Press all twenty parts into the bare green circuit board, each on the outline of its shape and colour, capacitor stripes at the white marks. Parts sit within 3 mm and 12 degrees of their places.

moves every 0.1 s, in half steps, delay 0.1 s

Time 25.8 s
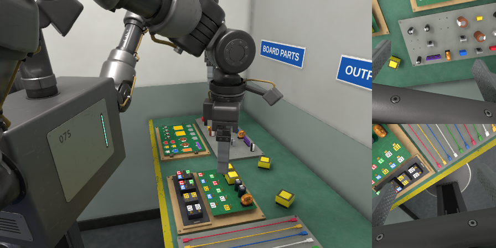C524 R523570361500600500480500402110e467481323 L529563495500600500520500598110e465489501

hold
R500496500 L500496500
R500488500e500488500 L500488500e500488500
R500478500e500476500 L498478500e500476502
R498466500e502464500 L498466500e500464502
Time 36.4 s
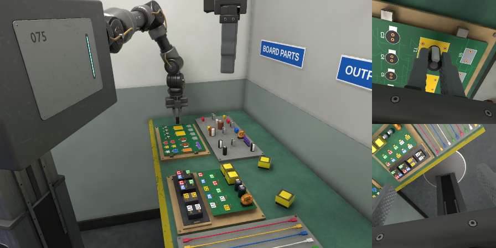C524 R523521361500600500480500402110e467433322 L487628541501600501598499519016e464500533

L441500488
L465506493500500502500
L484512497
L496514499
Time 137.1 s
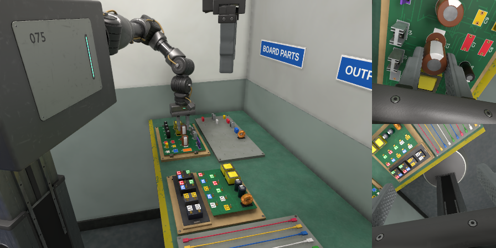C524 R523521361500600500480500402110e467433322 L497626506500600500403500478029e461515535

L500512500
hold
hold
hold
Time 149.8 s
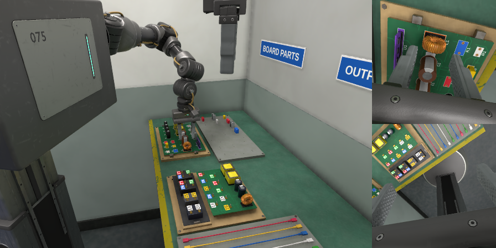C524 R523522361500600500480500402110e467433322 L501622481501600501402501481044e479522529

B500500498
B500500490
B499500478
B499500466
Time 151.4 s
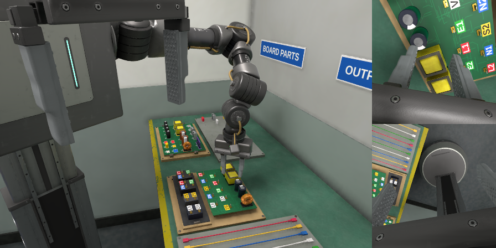C524 R488522301500600500427500431110e422433302 L540622412501600500409501540044e547523468

B498500442
B499500450
R500500502 B499500461
B499500472
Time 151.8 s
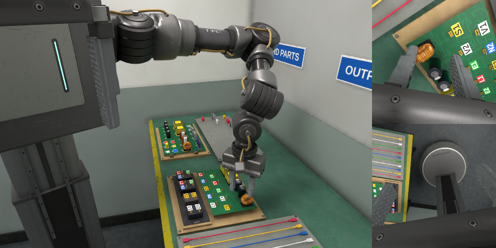C524 R473522290500600500417500444110e408433301 L542622391501600500416501555044e559523443

R502500502 L502500502 B499500483
R503498505 L501500506 B498500492
B491500491
B478500480
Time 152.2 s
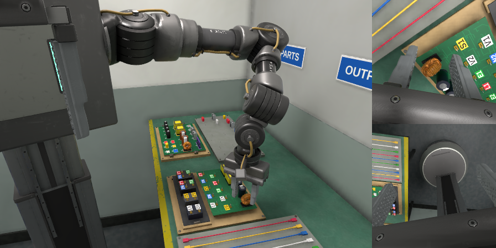C524 R469522288500600500415500448110e403433302 L542622386501600500419501559044e562522435

R495498503 L496498499 B464501466
R489496506 B452502454
B443503447
B438503443
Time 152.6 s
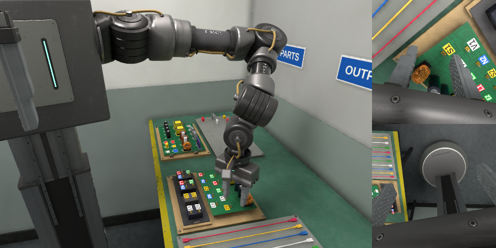C524 R451522295500600500410500457110e389433315 L534622385501600500426501567044e559522433

R497498505 B438503443
B441503446
B446503450
B456502460
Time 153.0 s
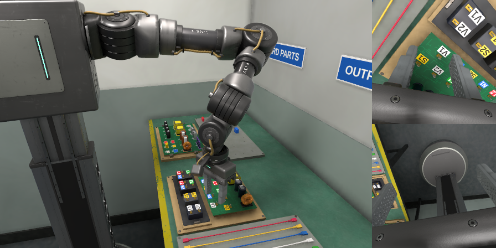C524 R423522314500600500404500473110e366433342 L520622388501600499438501578044e553522430

R501502494 B468501472
B483500486
R507504493 L505502497 B492500498
L505504495502500502500 B488500510
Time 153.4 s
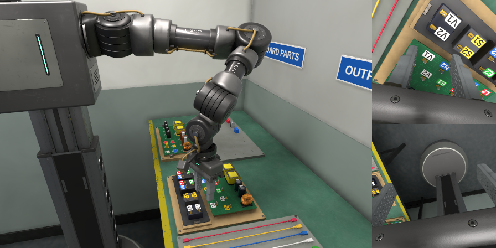C524 R412521324500600499402500480110e355433358 L515622391501600499443501582044e550523429

B475500521
B461499532
L496494518 B450498541
R494490527 B442498547
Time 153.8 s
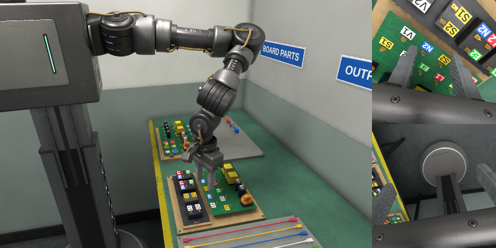C524 R419523334500600501404500473110e357433366 L516623409500600501438499578044e548522447

L498496512 B437497549
B436497550
B439497548
B444498543
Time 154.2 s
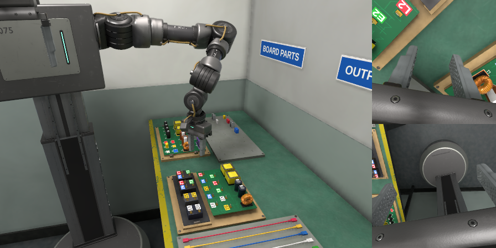C524 R425522368500600500409500459110e361433387 L510622456500600500427500568044e537522496

B454498536
B465499528
L501500494 B478499518
R503504486 L502502488 B491500506
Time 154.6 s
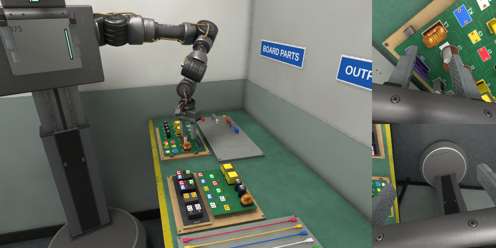C524 R426521391500600499413500450110e361433406 L502622487501600499420501561044e523522535

hold
hold
hold
hold
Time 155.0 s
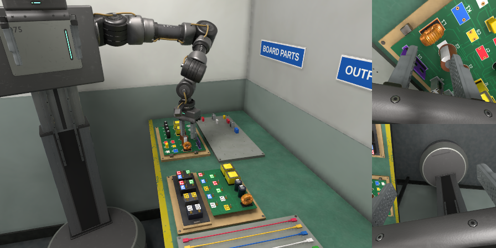C524 R427522388500600500413500450110e361433406 L503622485500600500420500561044e523522534

L498498508500500500480
L502500513500498500500
L508500522500494500500
L513500546500490500500
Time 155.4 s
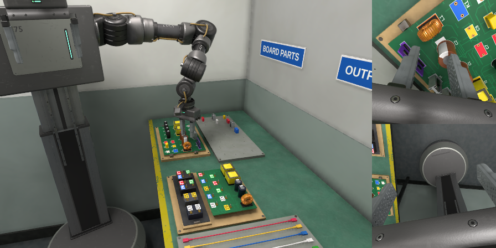C524 R427522390500600500413500450110e361433406 L503622488500600500420500560032e523522535

L520500571500484500500
L526500595500476500500
L527498606500470500500
L529498610500464500500
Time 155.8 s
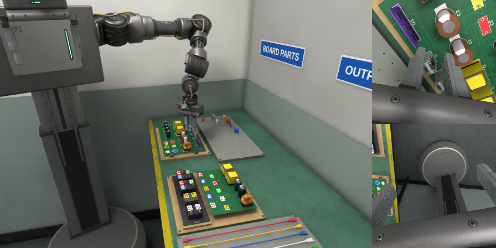C524 R427522390500600500413500450110e361433406 L507622503500600500412500548024e518516548

L528500602500462500500
L529500600500460500500
R498500498 L528500593500462500500e456464556
L529500598500460500500
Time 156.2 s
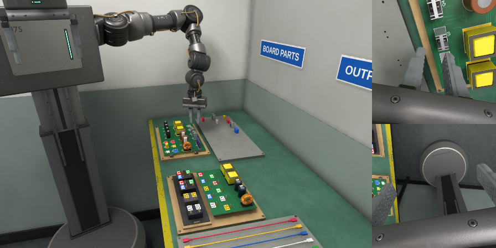C524 R427522389500600500413500450110e361433406 L513622527500600500402500519024e506504565

R500500502 L527502599500460500500
L527504606500464500500
L529508608500466500500
L529516606500472500500e477496522
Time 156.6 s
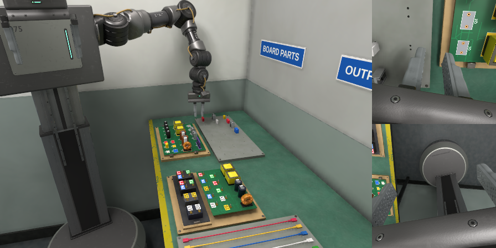C524 R427522390500600500413500450110e361433406 L518623546500600500400500496024e500500571

L527522595500476500500e487506514
L522530574500486500500e499518504
L515534554500492498500
L509532526
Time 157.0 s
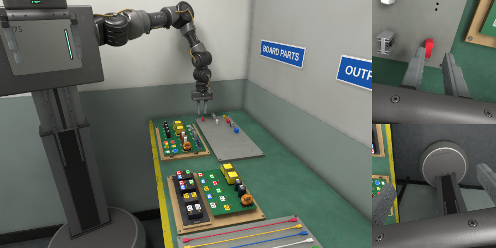C524 R427522390500600500413500450110e361433406 L523628564499600499402499481024e498501574

L502524511
L500512500
hold
hold
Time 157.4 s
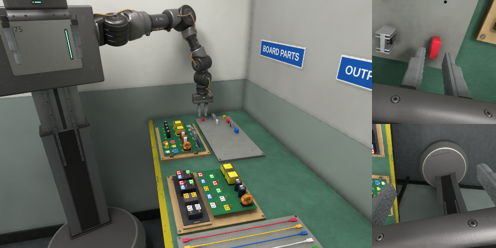C524 R427522390500600500413500450110e361433406 L524633566500600500402500480024e500505572

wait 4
L498500498
hold
hold
hold
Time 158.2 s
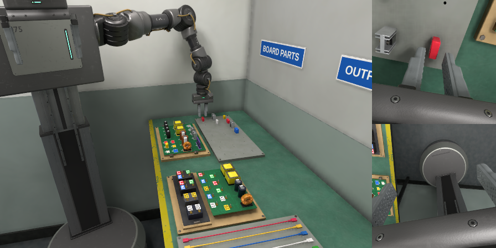C524 R427522390500600500413500450110e361433406 L524633566500600500402500480024e500505572

L501506496
L501514494
L501522496
L500524500
L500520500e521514478
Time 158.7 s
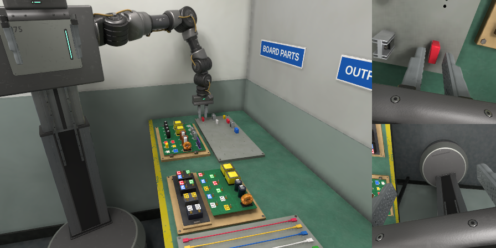C524 R427522390500600500413500450110e361433406 L524635565500600500402500480024e501507571

L500512500e519506479
hold
hold
hold
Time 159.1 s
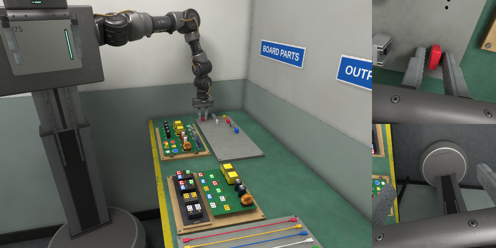C524 R427522390500600500413500450110e361433406 L524638565500600500402500480024e505508567

L500500500500500500475
hold
hold
hold
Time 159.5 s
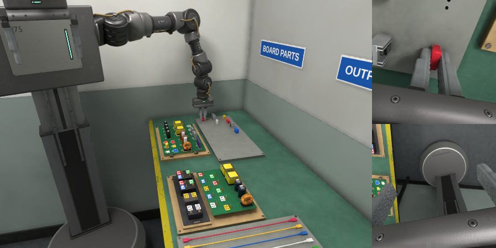C524 R427522390500600500413500450110e361433406 L524638565500600500402500480010e505508567

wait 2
L498494500
L498482500
L496464497
L492442490
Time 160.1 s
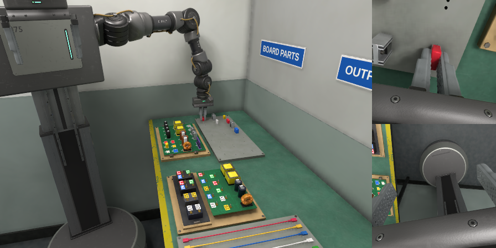C524 R427522390500600500413500450110e361433406 L524637565500600500402500480010e504507568

L477432471
L460434447e466456526
L443450427e474470519
L436470415500500502500e491488506
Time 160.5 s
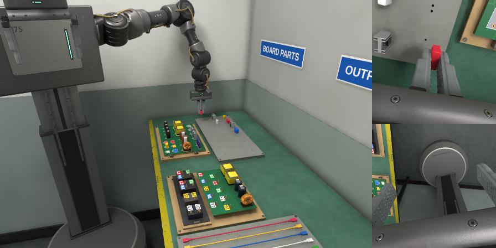C524 R427522390500600500413500450110e361433406 L520624560500600500402500480010e497498574

L433488409
L435496409
L433500407
L431500408
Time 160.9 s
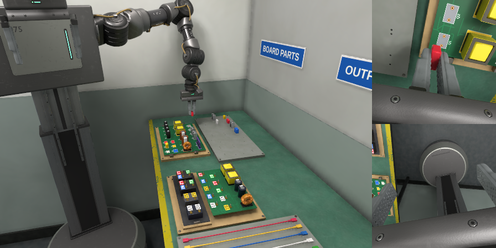C524 R427522390500600500413500450110e361433406 L507620541500600500402500480010e498497573

L431500408
L431500410
L432500411
L433502409
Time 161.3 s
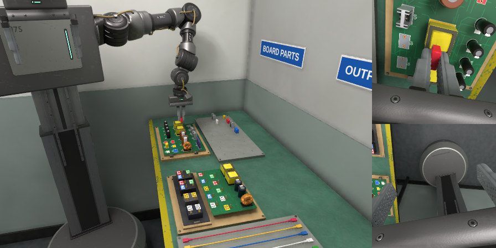C524 R427522390500600500413500450110e361433406 L491620520500600500402500480010e511508560

L436512413
L442528423
L455542442
L473550464
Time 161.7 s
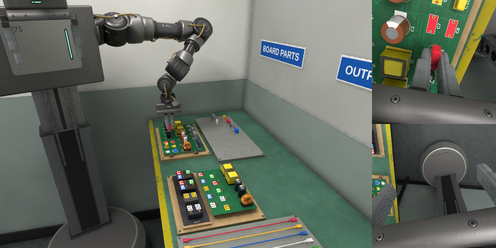C524 R427522390500600500413500450110e361433406 L480623504500600500402500480010e519522543

L487546485e506534458
L496532497e502514482
L500518500e499506496
hold
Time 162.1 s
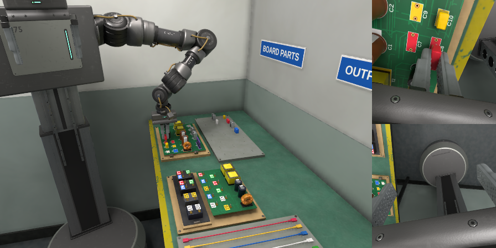C524 R427522390500600500413500450110e361433406 L476632499500600500402500480010e522531533

hold
R498500498
L500500500
hold
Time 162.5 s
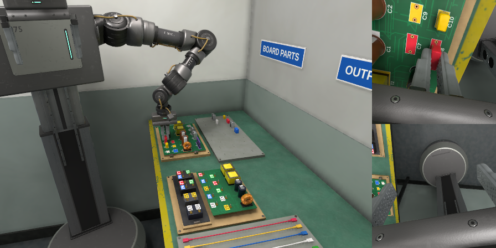C524 R427522390500600500413500450110e361433406 L476633499500600500402500480010e522531533

L500502498
L498506498
R500500500 L498510498
L500516500
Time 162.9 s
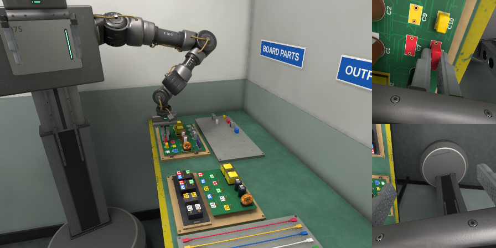C524 R427522390500600500413500450110e361433406 L476634499500600500402500480010e522532532

L500522500
L500528500
L500534502
L500532502
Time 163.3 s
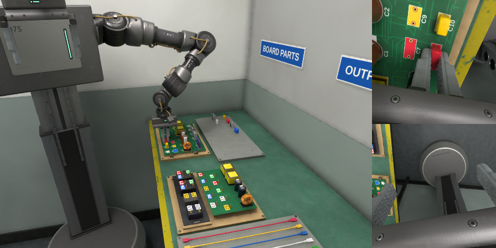C524 R426522390500600500413500450110e361433406 L476636499500600500402500480010e522533532

hold
L500524502
L500510500
L500502500
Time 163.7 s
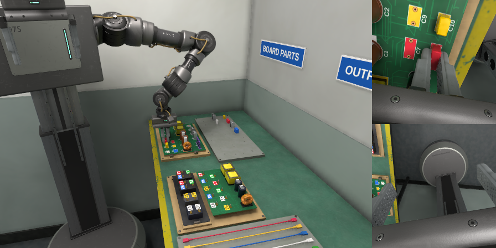C524 R426522389500600500413500450110e361433406 L476636499500600500402500480010e522533532

hold
hold
hold
hold
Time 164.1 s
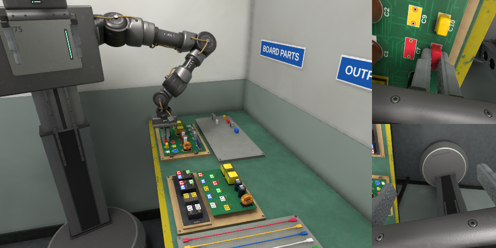C524 R427522390500600500413500450110e361433406 L476636499500600500402500480010e522533532

L500502502500500500510
hold
hold
L500500500
